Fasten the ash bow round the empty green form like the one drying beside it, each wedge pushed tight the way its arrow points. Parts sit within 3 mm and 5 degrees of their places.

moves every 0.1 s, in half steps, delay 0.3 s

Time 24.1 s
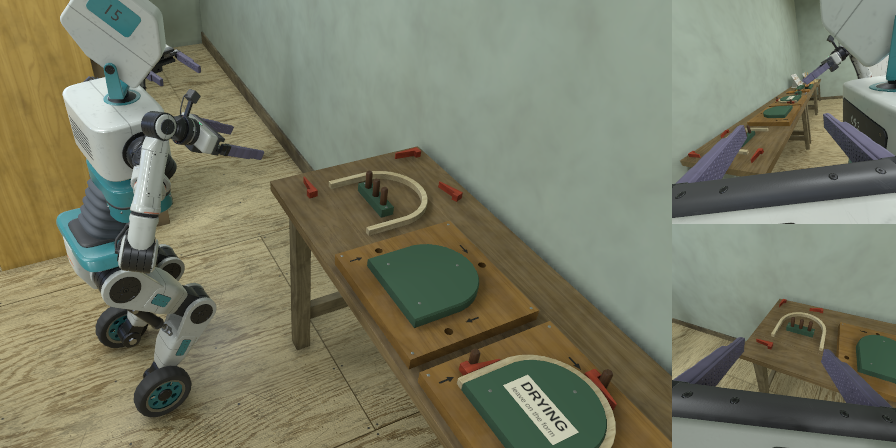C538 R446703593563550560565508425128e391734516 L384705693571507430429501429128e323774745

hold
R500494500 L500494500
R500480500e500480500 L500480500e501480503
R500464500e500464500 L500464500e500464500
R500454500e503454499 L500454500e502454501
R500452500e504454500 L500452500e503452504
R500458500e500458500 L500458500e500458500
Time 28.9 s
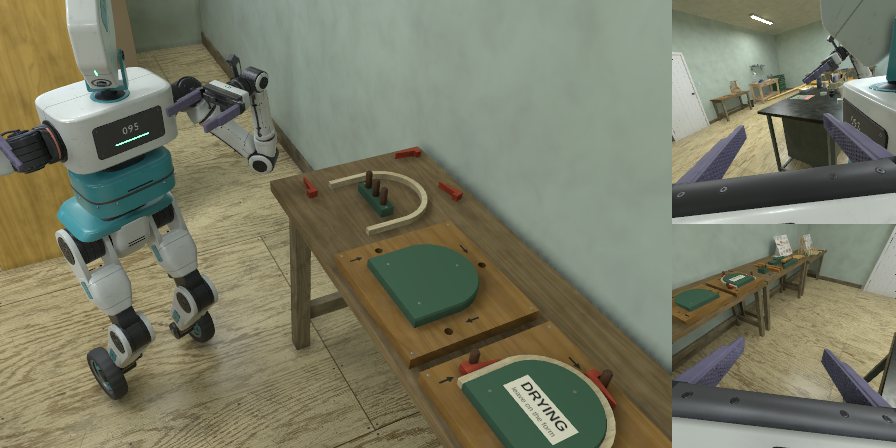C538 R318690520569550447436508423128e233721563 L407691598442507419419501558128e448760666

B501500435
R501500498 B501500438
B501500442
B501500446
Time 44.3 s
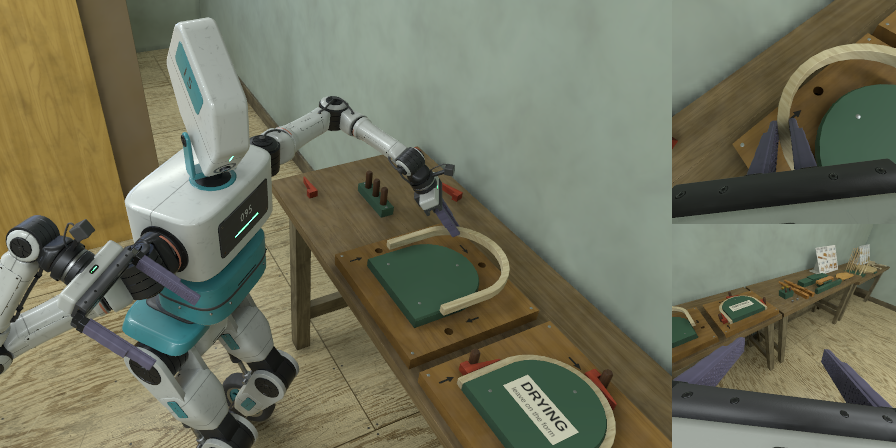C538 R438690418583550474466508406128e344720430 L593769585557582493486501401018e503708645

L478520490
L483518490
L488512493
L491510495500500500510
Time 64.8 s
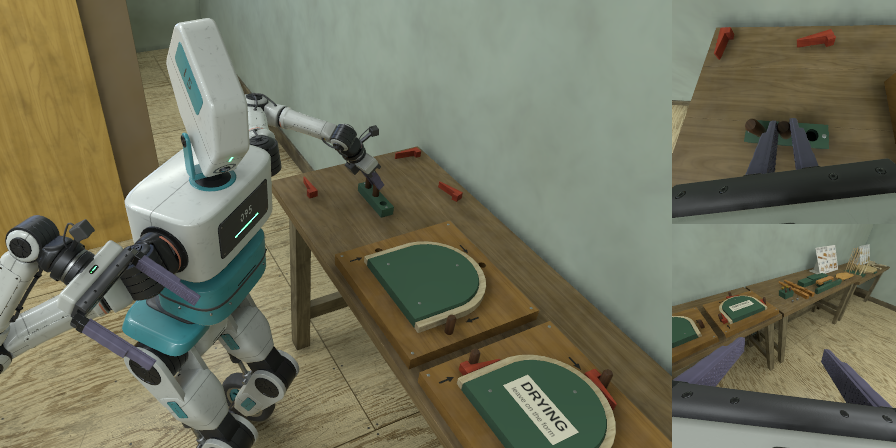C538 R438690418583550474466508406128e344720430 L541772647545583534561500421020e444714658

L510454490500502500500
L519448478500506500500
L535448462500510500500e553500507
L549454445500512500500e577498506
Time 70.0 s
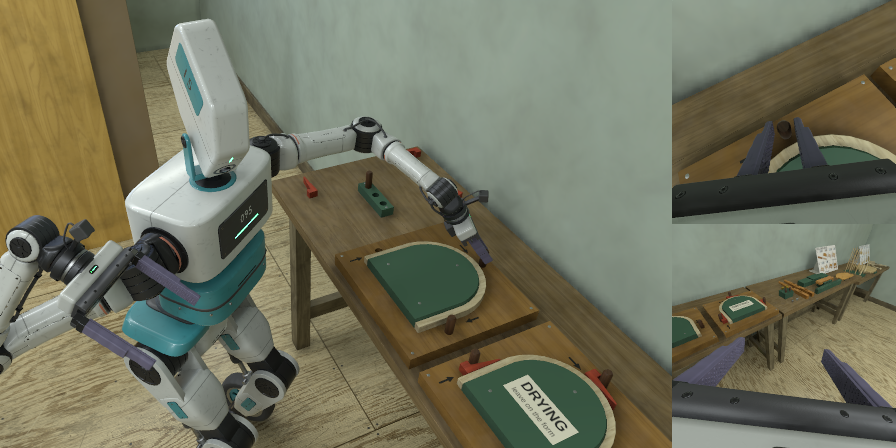C538 R438690418583550474466508406128e344720430 L611772563558582505508500400033e526710619

L482458513500492500500
L471456527499484502500
L463458541499476502523
L453466556501470503500
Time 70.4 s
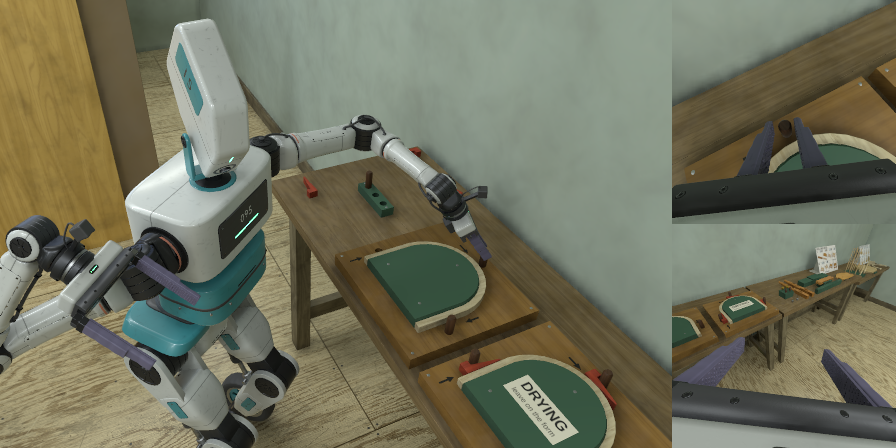C538 R438690418583550474466508406128e344720430 L609768563558582505510500400033e525709620

L444476565501464503500e478484531
L434486569501462503500
L429494570501462503500
L425498570498462503500
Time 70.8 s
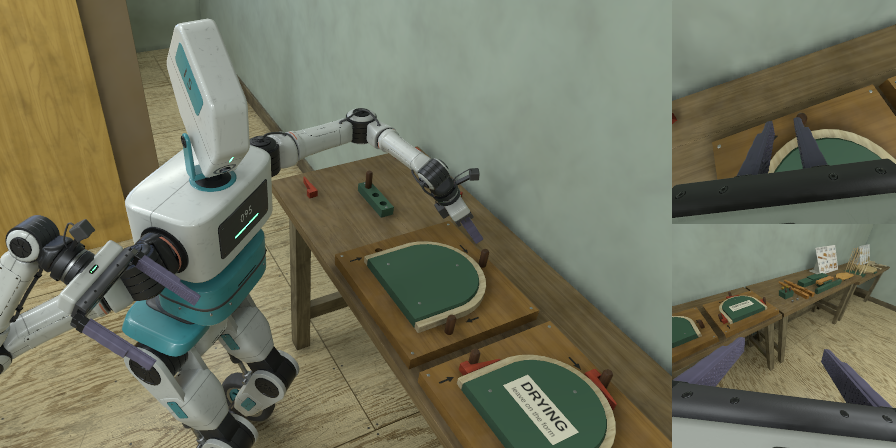C538 R438690418583550474466508406128e344720430 L602758572555582514526500403039e522706625

L424500568498460503500
L422504567500460504500
L422506567501462503500
L420506566499462502500
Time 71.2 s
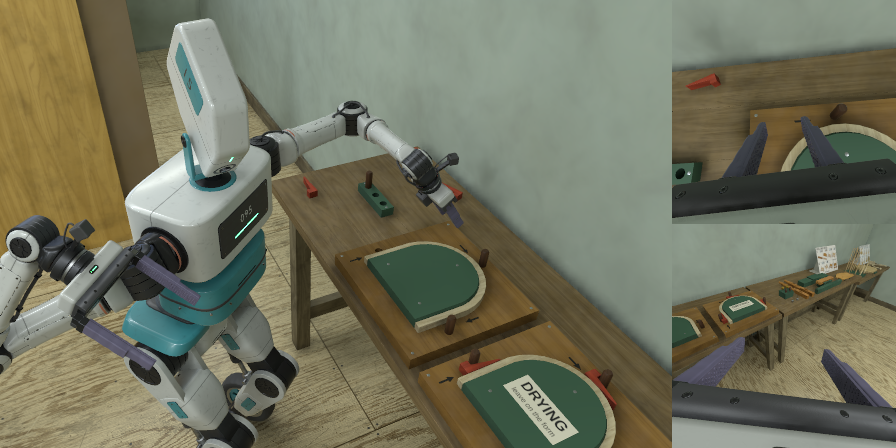C538 R438690418583550474466508406128e344720430 L586756587548583528552499414056e516705633

L419508563498460503500
L419510563500460504500
L420510561500462504500
L419510560498462503500
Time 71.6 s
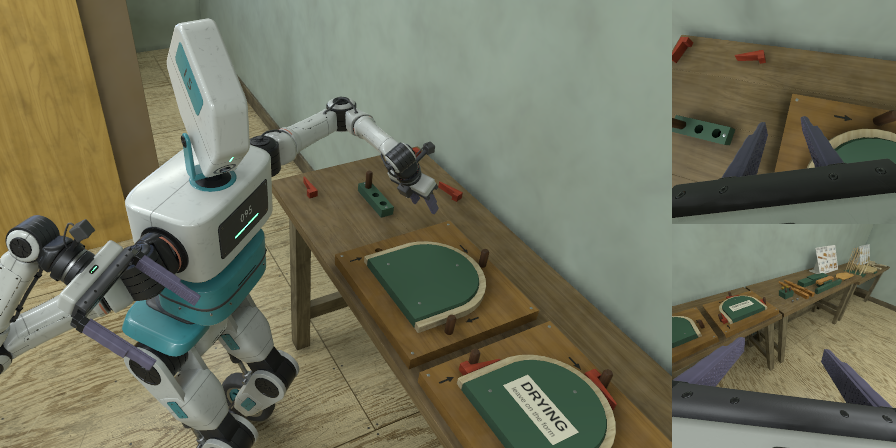C538 R438690418583550474466508406128e344720430 L572757600539583539571499430056e508706641

L417510559499462502500
L417512559499462502500
L418512557499462502500
L419514556497460501500
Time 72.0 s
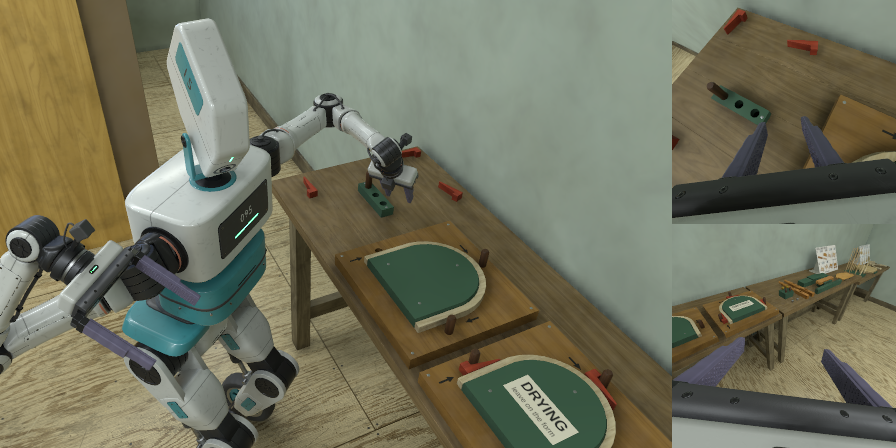C538 R438690418583550474466508406128e344720430 L554758613525585547588499453056e498707648

L417514555497460501500
L417516555499462502500e424488522
L416518552499462502500e422470516
L417520550497462501500e415454513
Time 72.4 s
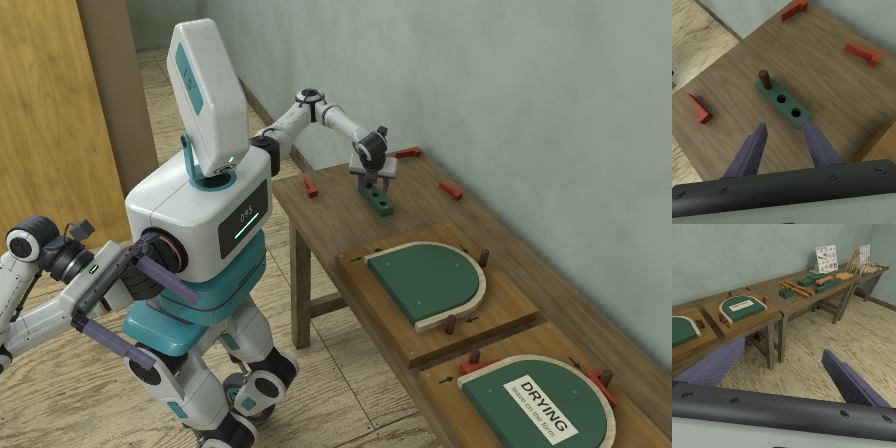C538 R438690418583550474466508406128e344720430 L534761628509586551599499485056e484707655

L418520548497462501500e417442505
L420520545497464501500e425434495
L425522541499466502500e437438490
L433524534500470500500
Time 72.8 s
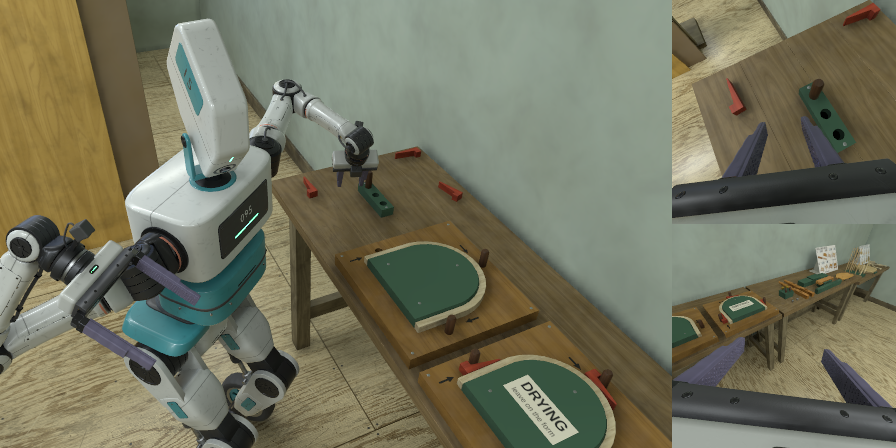C538 R438690418583550474466508406128e344720430 L516765640494586550599499514056e467701659

L440524526498472499500
L453522519498478499500
L463518514498484499500
L473514508500488500500
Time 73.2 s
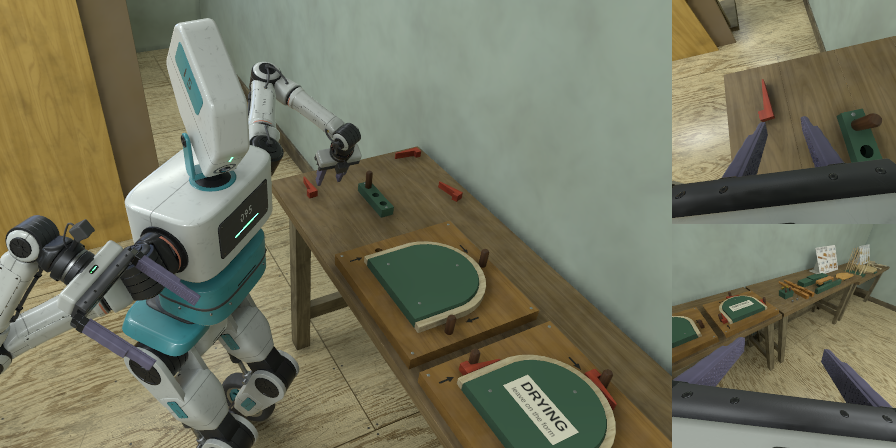C538 R438690418583550474466508406128e344720430 L499770649481587546592500538056e452689657

L482510504499492502500
L492506502499496502500
L499502502500498500500
hold
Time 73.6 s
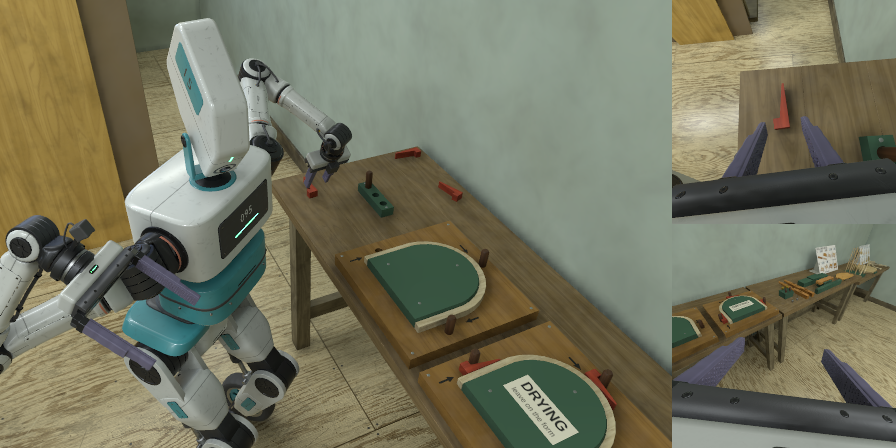C538 R438690418583550474466508406128e344720430 L491774652476587542586499551056e445686656

hold
L499508502500502500500
L495520504
L494530506500502500500
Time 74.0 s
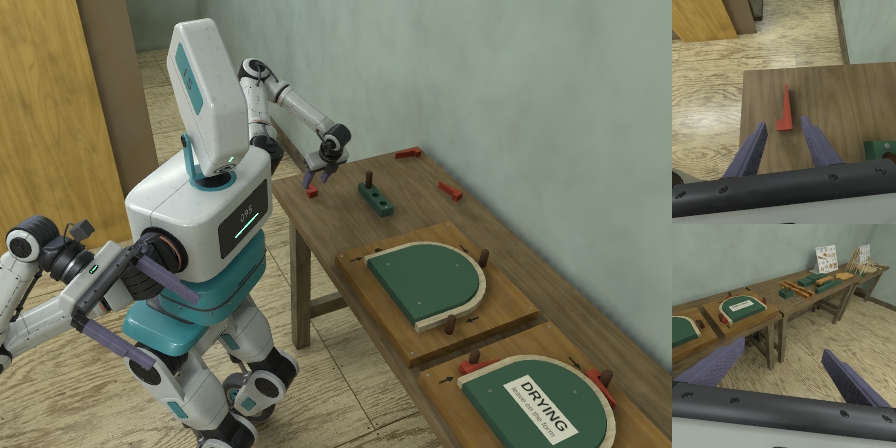C538 R438690418583550474466508406128e344720430 L489775652474587541585500553056e445686656

L495534509500502500500e505508503
L495532509
L496530507
L497522505
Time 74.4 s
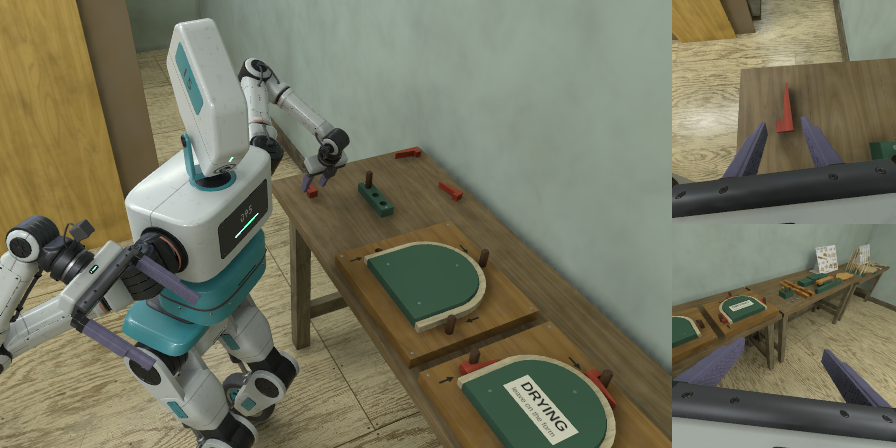C538 R438690418583550474466508406128e344720430 L489779653475587541586500552056e446686656

L498516503500502500460
L499508502500500500460
L500504500500500500460
hold
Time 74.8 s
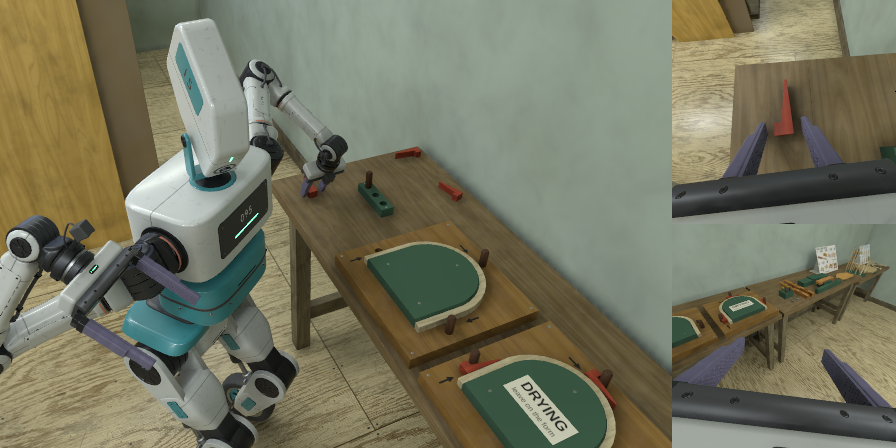C538 R438690418583550474466508406128e344720430 L488786655475587542586500551056e447688656

L500500500500500500460
L500500500500500500469
hold
hold
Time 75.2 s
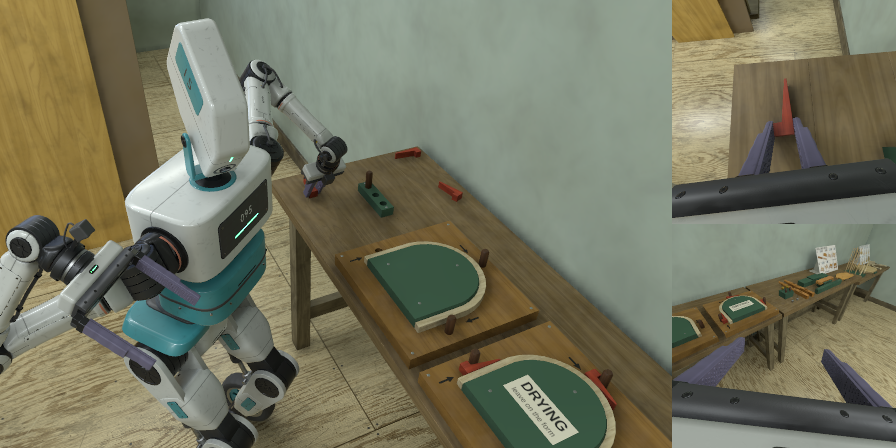C538 R438690418583550474466508406128e344720430 L488787655475587542586500551031e448688657

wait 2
L502492501500502500500
L508482502500506500500
L518472505500512500500
L527466508500520500500
L537462511500528500500
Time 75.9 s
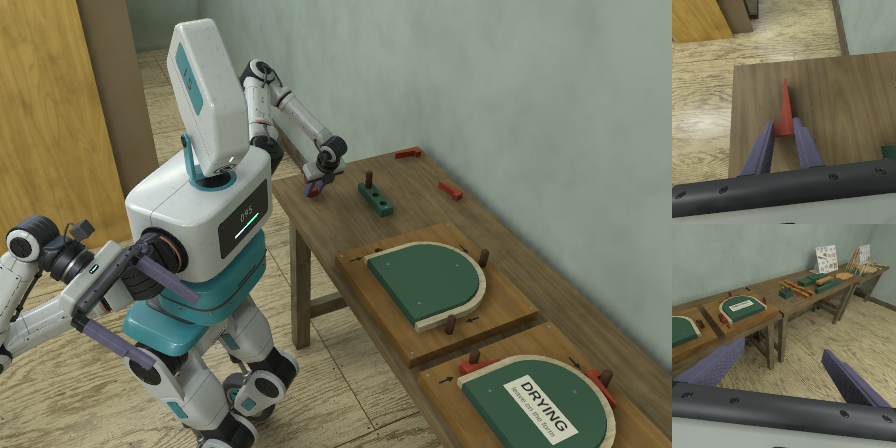C538 R438690418583550474466508406128e344720430 L488786655475587542586500550030e448688656

L546460512500534500500
L551460510500536500500e494500499
L557462509501536498500
L559464505501538498500
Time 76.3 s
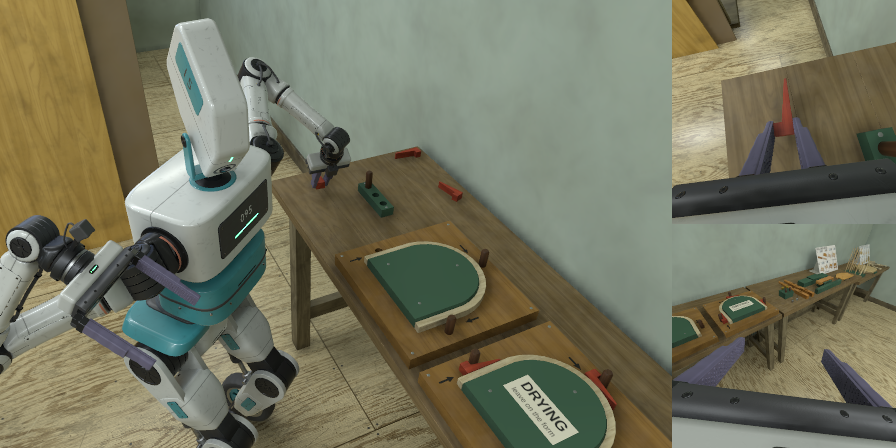C538 R438690418583550474466508406128e344720430 L494779657482588545593500537030e446686656

L558466502500538500500
L560468499500538500500
L561468497501538498500
L562470495501538498500
